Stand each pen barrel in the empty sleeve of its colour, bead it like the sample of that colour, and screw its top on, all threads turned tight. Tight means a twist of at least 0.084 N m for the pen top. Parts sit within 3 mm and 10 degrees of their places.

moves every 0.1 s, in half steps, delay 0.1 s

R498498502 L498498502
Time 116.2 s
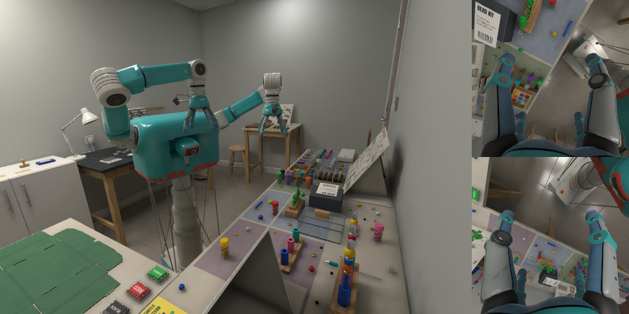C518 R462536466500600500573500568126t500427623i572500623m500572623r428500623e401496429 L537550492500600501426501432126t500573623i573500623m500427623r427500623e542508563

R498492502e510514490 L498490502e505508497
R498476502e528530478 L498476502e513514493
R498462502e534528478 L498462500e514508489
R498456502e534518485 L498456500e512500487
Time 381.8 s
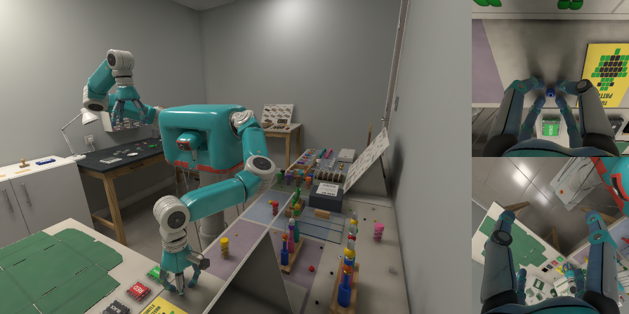C518 R397526463499600500585500448126t500427623i572500623m500572623r428500623e344504500 L458623362500600500525500403028t500521623i521500623m500480623r479500623e513566409

L502502502
Lm500499500
L502500502r500500499
hold
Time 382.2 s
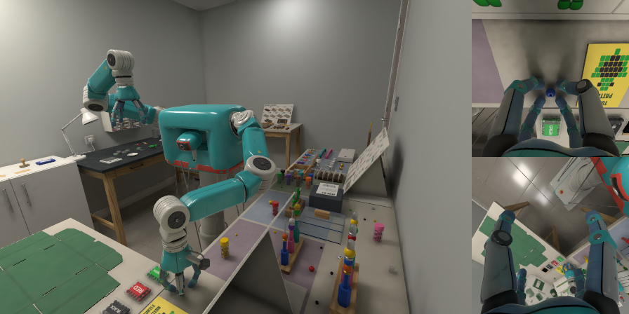C518 R397526463499600500585500448126t500427623i572500623m500572623r428500623e344504500 L458623362500600500525500403028t500521623i521500623m500480623r479500623e513566409

hold
Lt500495500i495500500m500505500r504500500
hold
Lt500495500i495500500m500505500
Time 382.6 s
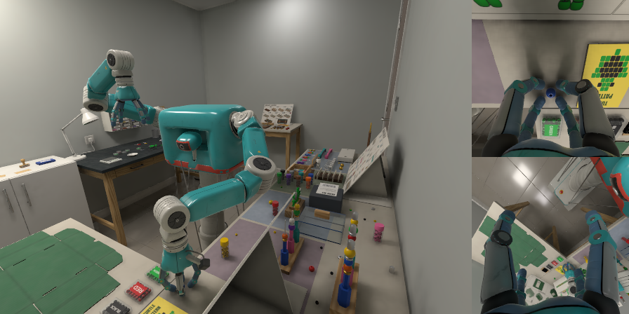C518 R397526463500600500585500447126t500427623i572500623m500572623r428500623e344504500 L458623362500600500525500403026t500520623i520500623m500480623r480500623e513566409

Lt500495500i495500500m500506500r504500500
Lt500495500i495500500m500505500r504500500
Lt500495500i495500500m500506500r504500500
Lt500500499i494500500m500502500r504500501
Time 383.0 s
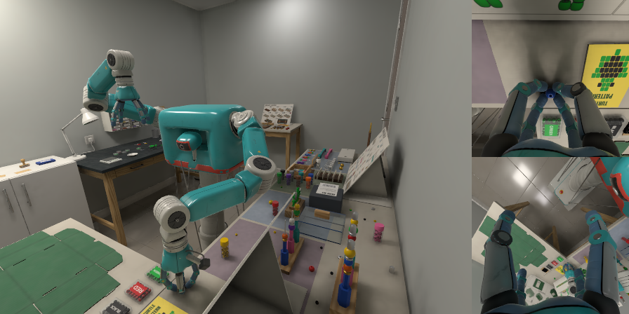C518 R397526463499600500585500447126t500427623i572500623m500572623r428500623e344504500 L458623362500600500525500403014t500513623i514500623m500486624r485500623e513566409

Lt500501499i494500499m500501499r502500500
Lt500495498i495500497m500506497r504500498
Lt500491497i490500494m500512494r509500494
Li490500494m500512494r510500494
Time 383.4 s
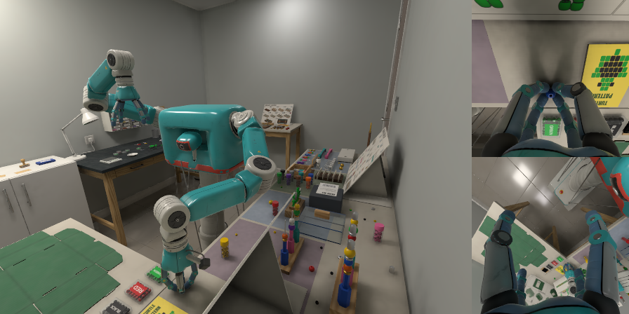C518 R397526463499600500585500448126t500427623i572500623m500572623r428500623e344504500 L458623362500600500525500403013t500513623i511500624m500486624r486500624e513566409

hold
Lr509500496
Lt500493496
hold
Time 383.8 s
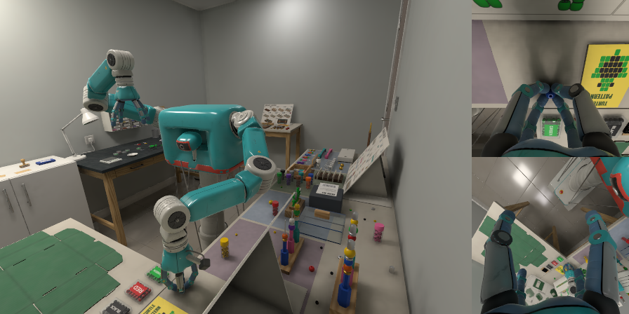C518 R397526463499600500585500447126t500427623i572500623m500572623r428500623e344504500 L458623362500600500525500403011t500511623i511500623m500487623r487500623e513566409

L500494502
L500484502
L500470502
L502456502
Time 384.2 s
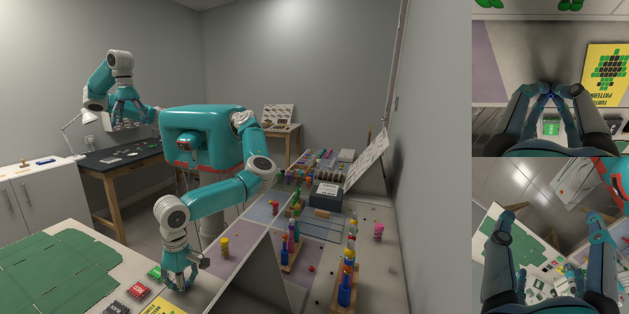C518 R397526463500600500585500447126t500427623i572500623m500572623r428500623e344504500 L458622362500600500525500403011t500511623i511500623m500487623r486500623e513565409

L518446508
L543440521
L566442531498500500500e581488507
L577444537498500502500e591488515
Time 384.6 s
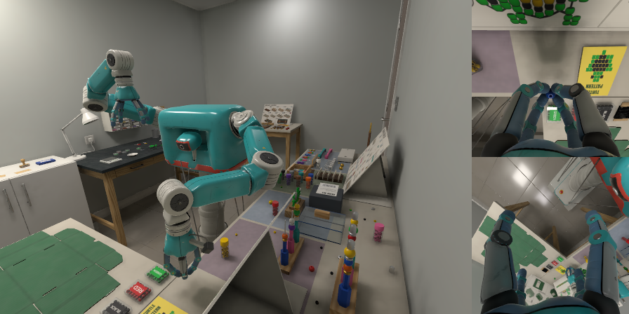C518 R397526463500600500585500447126t500427623i572500623m500572623r428500623e344504500 L463611364500600500525500403011t500511623i511500623m500487623r486500623e520561408

L584446539498500502500
L588446539
L588448540
L586448541498500502500
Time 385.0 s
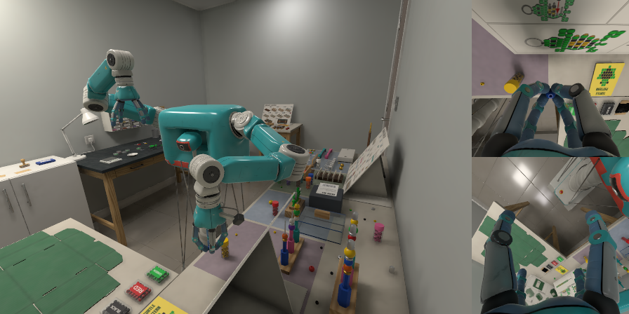C518 R397526463500600500585500448126t500427623i572500623m500572623r428500623e344504500 L481600373499600498525498403011t500511623i511500623m500487623r486500623e541556413

L586448539t500492496i491499495m500512494r508499496
L588448539
L587450535498500500500i491499495r508499496
L582452532i492499496r508499496
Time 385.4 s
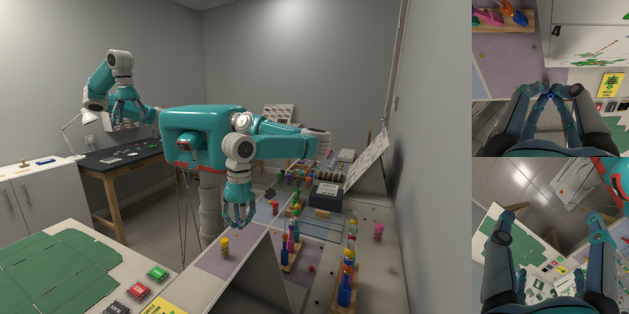C518 R397526463500600500585500448126t500427623i572500623m500572623r428500623e344504500 L500589381498600497525497403011t500511623i511500623m500487623r486500623e561544423

L575456527i492499496r508499496
L555466517500500502500i492499496r508499496e523380559
L539474510i492499496r508499497e487352552
L536476507498500500500i492499496r508499497e467358548
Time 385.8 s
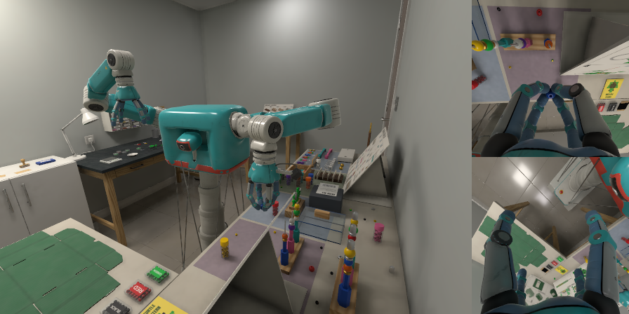C518 R397526463499600500585500448126t500427623i572500623m500572623r428500623e344504500 L515581387497600496525496403011t500511623i511500623m500487623r486500623e571521437

L538476504i492499495r508498496e470398541
L540478496i492498496r508498496
L542488467498500500500i492498496r508498496
L536500447i492498496r508498496
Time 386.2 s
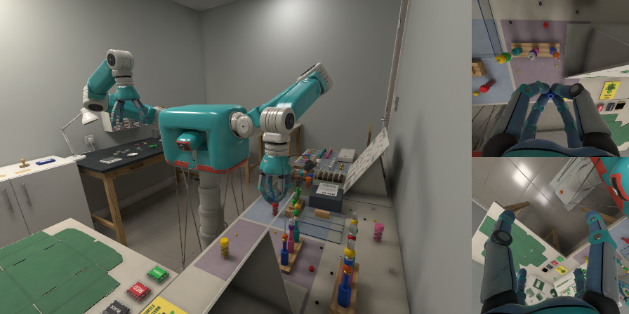C518 R397526463499600500585500448126t500427623i572500623m500572623r428500623e344504500 L523575388497600495525496403011t500511623i511500623m500487623r486500623e566498446

L522520459t500491495i492498496r508498496
L510528479i492498496r508498496
L505514495i492498496r508498496
L502500500i492498496r508498496
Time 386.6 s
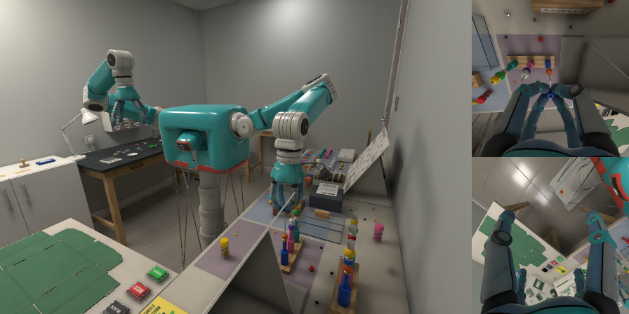C518 R397526463499600500585500448126t500427623i572500623m500572623r428500623e344504500 L529579379496600495525496403010t500511623i511500623m500487623r486500623e569508441

Li492498496r508498496
Li492498496r508498496
Li492498496r508498496
L500498502i492498496r508498496
Li492498496r508498497
Li492498496r508498497
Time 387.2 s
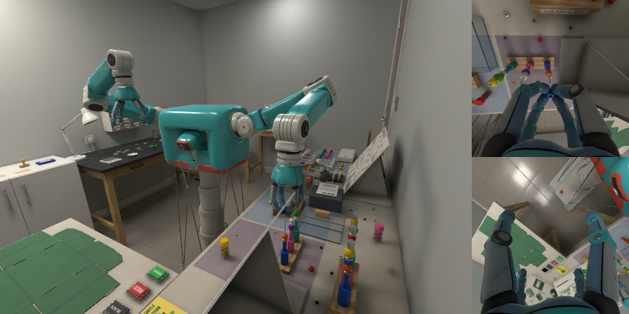C518 R397526463499600500585500447126t500427623i572500623m500572623r428500623e344504500 L529579379497600494525495403010t500511623i511500623m500487623r487500623e569508441

Lt500492496i492498496r508498496
Li492498496r508498496
L500502502i492498496r508498496
L500514500i492498496r508498496
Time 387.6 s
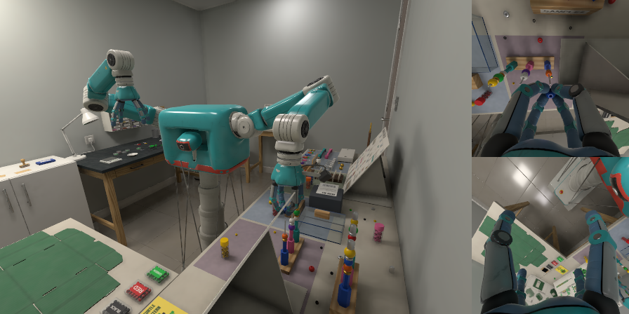C518 R397526463499600500585500447126t500427623i572500623m500572623r428500623e344504500 L529580379497600494525495403011t500511623i511500623m500487623r487500623e569508441

L500524500i492498496r507498496
L500522500i492498497r507498497
L500518500i492498497r507498497
L500518502i492498496r508498497
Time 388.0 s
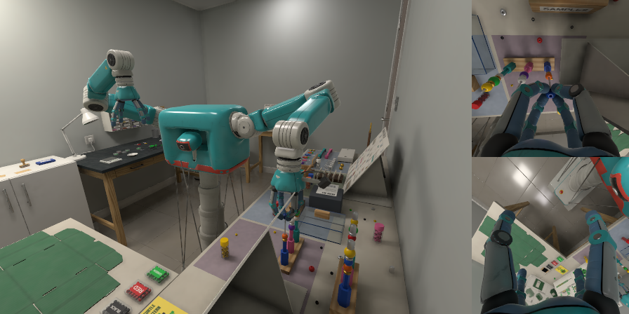C518 R397526463499600500585500448126t500427623i572500623m500572623r428500623e344504500 L529584379497600494525495403011t500511623i511500623m500487623r486500623e570513440

L500522502i492498496r508498496
L500530502i492498496r508498496
L500534502i492498496r508497496
L502532502i492498496r507497497
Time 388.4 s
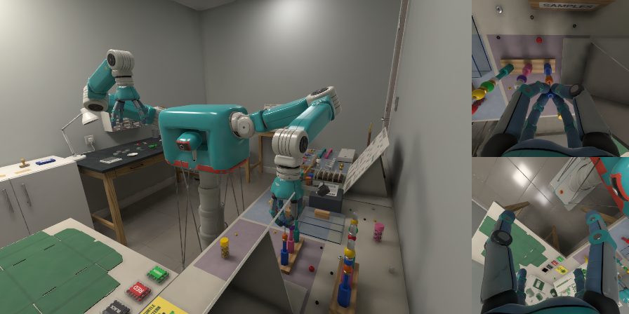C518 R397526463499600500585500448126t500427623i572500623m500572623r428500623e344504500 L529590379497600494525495403011t500511623i511500623m500487623r486500623e571518439

L502524500i492498496r507497497
L500510500i492498496r507497497
L500500502i492498496r508497496
Li492498496r508497496
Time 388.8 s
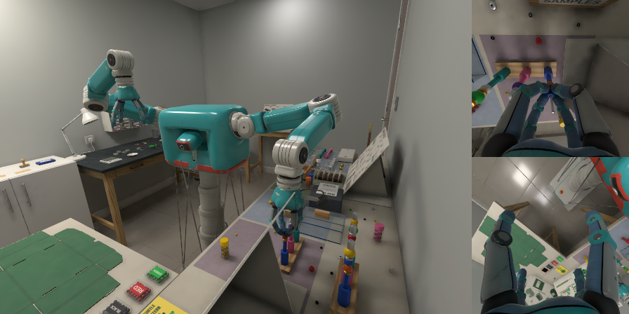C518 R397526463499600500585500448126t500427623i572500623m500572623r428500623e344504500 L529595378497600494525495403011t500511623i511500623m500487623r486500623e572522438

Li492498496r508497496
Lt500494497i494498497m500509495r506498497
Lt500498499i498499499m500503499r502499499
Lt500501500i501500500m500499500r499500500
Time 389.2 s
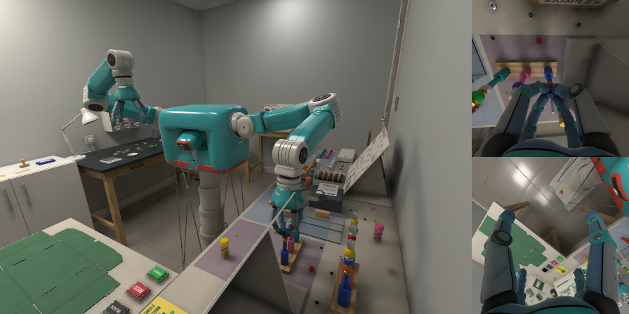C518 R397526463499600500585500447126t500427623i572500623m500572623r428500623e344504500 L529595379497600494525495403011t500511623i511500623m500487623r486500623e572522438

Lt500502500i502500500m500498500r498500500
Lt500503500i503500500m500497500r497500500
Lt500504500i504500500m500496500r496500500
Lt500507500i508500500m500494500r495500500
hold
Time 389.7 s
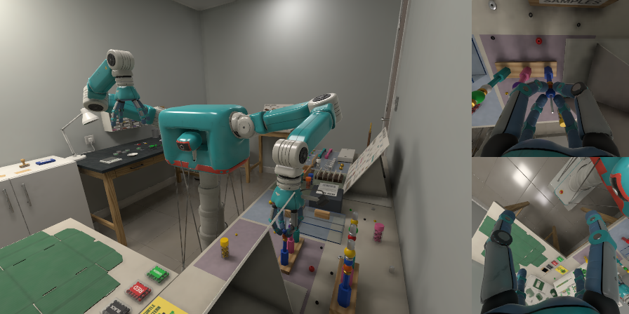C518 R397526463499600500585500448126t500427623i572500623m500572623r428500623e344504500 L529595379497600494525495403018t500515623i514500623m500484623r483500623e572522438

hold
Li502500500m500499500
hold
hold
L500468500
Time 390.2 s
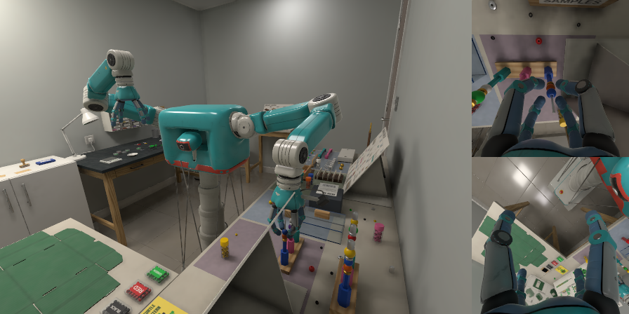C518 R397526463499600500585500448126t500427623i572500623m500572623r428500623e344504500 L529595379497600494525495403028t500521623i521500623m500479623r479500623e572522438

L500438500
L506428501500504500500
L512436499500512500500
L520462496500532500500
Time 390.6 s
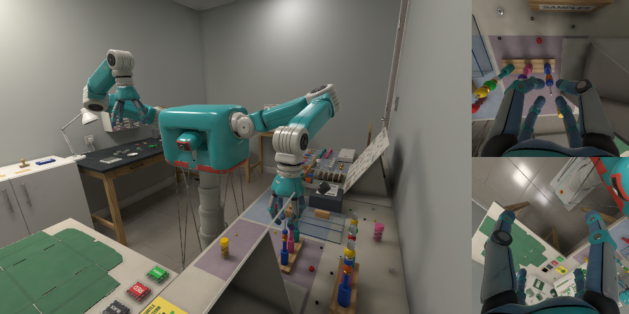C518 R397526463499600500585500447126t500427623i572500623m500572623r428500623e344504500 L529585379497600494524495403028t500521623i521500623m500479623r479500623e570513440

L527490492502550498500
L529502492502558498500
L529508492502562498500
L529508494500562498500
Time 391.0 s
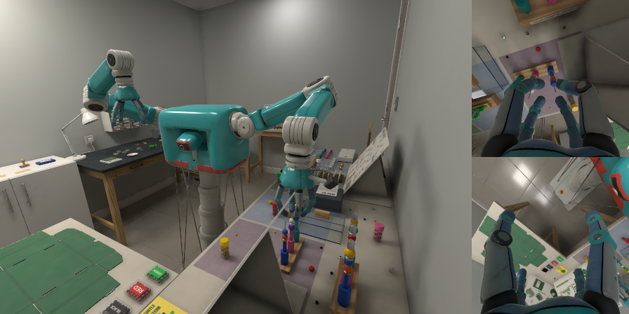C518 R397526463499600500585500448126t500427623i572500623m500572623r428500623e344504500 L534581377496600497491496400028t500521623i521500623m500479623r479500623e569509441

L529510494500560498500
L527510492499560496500
L525514493501562496500
L523518495499562496500
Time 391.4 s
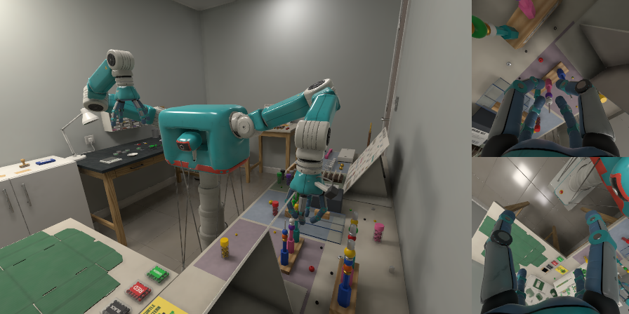C518 R397526463500600500585500448126t500427623i572500623m500572623r428500623e344504500 L540584375496600499447497415028t500521623i521500623m500479623r479500623e570512440

L520520496500560498500
L516522497499560496500
L512528498497558497500
L510532498498550498500
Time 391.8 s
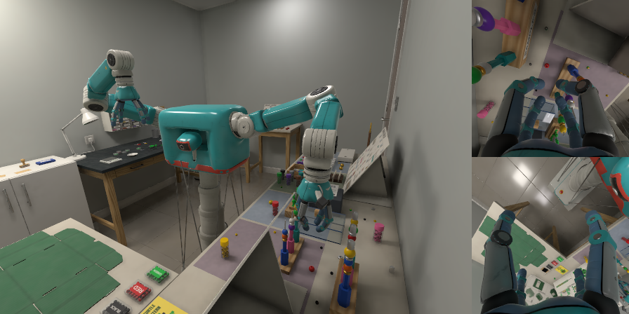C518 R397526463500600500585500448126t500427623i572500623m500572623r428500623e344504500 L545589374499600501414499448028t500521623i521500623m500479623r479500623e571517439

L506538501500538498500
L504552501500520498500
L502564500
L502568500
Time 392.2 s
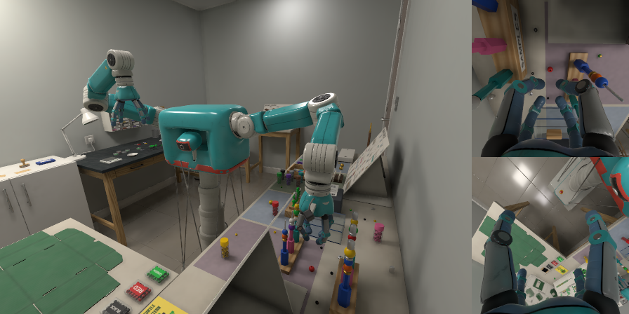C518 R397526463499600500585500447126t500427623i572500623m500572623r428500623e344504500 L546598374500600501403500475028t500521623i521500623m500479623r479500623e572523438

L500564500
L500554502
L500540502
L500520500
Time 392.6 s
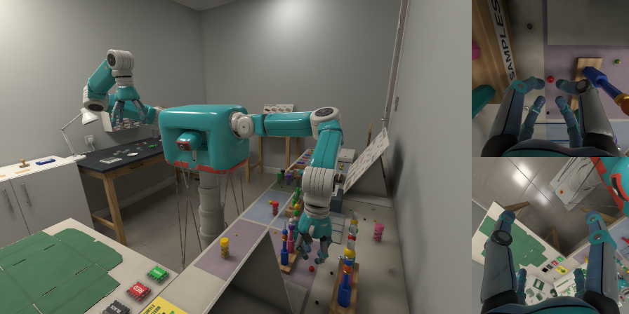C518 R397526463499600500585500448126t500427623i572500623m500572623r428500623e344504500 L546613374500600501403500475028t500521623i521500623m500479623r479500623e573534436

hold
hold
hold
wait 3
L503514503
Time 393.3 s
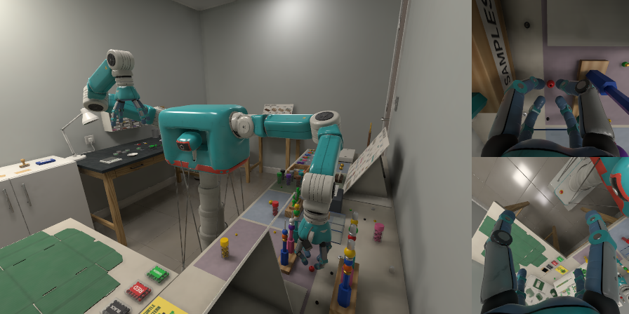C518 R397526463499600500585500448126t500427623i572500623m500572623r428500623e344504500 L546616374500600500403500475028t500521623i521500623m500479623r479500623e573536436

L503528503
L501528504
L500522502
L500516500
